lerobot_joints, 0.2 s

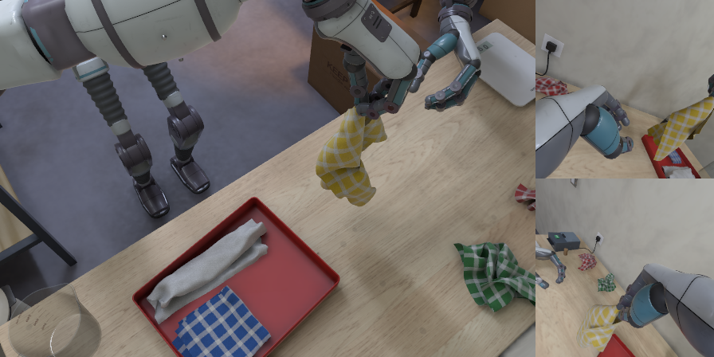R joints 136 17 -85 84 81 -75 44, 796 139 1264, 0 0 -100, 90 43 0, 0, tips 21 50 153, 32 62 155, 7 57 152. L joints 105 80 -85 98 150 -30 5, 750 375 1078, 7 -91 -41, -100 -7 0, 24, tips 21 -36 153, 30 -80 154, 6 -80 154. Torso joints 428. Base. Camera 1067 -233 1790, -41 29 -87, 58 81 0
{"right_j1.pos": 136.5, "right_j2.pos": 17.2, "right_j3.pos": -84.6, "right_j4.pos": 83.8, "right_j5.pos": 81.2, "right_j6.pos": -75.4, "right_j7.pos": 44.4, "right_grip.pos": 0, "right_thumb_x.pos": 21.1, "right_thumb_y.pos": 49.8, "right_thumb_z.pos": 153.3, "right_index_x.pos": 31.6, "right_index_y.pos": 62.3, "right_index_z.pos": 154.9, "right_middle_x.pos": 6.6, "right_middle_y.pos": 57.1, "right_middle_z.pos": 152.5, "left_j1.pos": 105.0, "left_j2.pos": 79.9, "left_j3.pos": -84.6, "left_j4.pos": 97.7, "left_j5.pos": 150.2, "left_j6.pos": -30.0, "left_j7.pos": 4.8, "left_grip.pos": 20, "left_thumb_x.pos": 21.1, "left_thumb_y.pos": -35.7, "left_thumb_z.pos": 153.1, "left_index_x.pos": 29.8, "left_index_y.pos": -80.3, "left_index_z.pos": 154.5, "left_middle_x.pos": 6.0, "left_middle_y.pos": -80.1, "left_middle_z.pos": 154.3, "t1.pos": 428.5, "forward.pos": 0.0, "left.pos": 0.0, "turn_left.pos": 0.0}

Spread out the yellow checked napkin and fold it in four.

{"right_j1.pos": 136.5, "right_j2.pos": 16.6, "right_j3.pos": -84.3, "right_j4.pos": 84.6, "right_j5.pos": 81.1, "right_j6.pos": -75.9, "right_j7.pos": 45.9, "right_grip.pos": 0, "right_thumb_x.pos": 26.1, "right_thumb_y.pos": 83.7, "right_thumb_z.pos": 137.9, "right_index_x.pos": 27.6, "right_index_y.pos": 38.0, "right_index_z.pos": 143.1, "right_middle_x.pos": 6.9, "right_middle_y.pos": 50.0, "right_middle_z.pos": 148.5, "left_j1.pos": 105.0, "left_j2.pos": 79.8, "left_j3.pos": -84.6, "left_j4.pos": 97.7, "left_j5.pos": 150.1, "left_j6.pos": -29.9, "left_j7.pos": 4.9, "left_grip.pos": 20, "left_thumb_x.pos": 21.2, "left_thumb_y.pos": -35.5, "left_thumb_z.pos": 153.1, "left_index_x.pos": 29.8, "left_index_y.pos": -80.3, "left_index_z.pos": 154.4, "left_middle_x.pos": 6.0, "left_middle_y.pos": -80.2, "left_middle_z.pos": 154.3, "t1.pos": 428.6, "forward.pos": 0.1, "left.pos": 0.0, "turn_left.pos": 0.0}
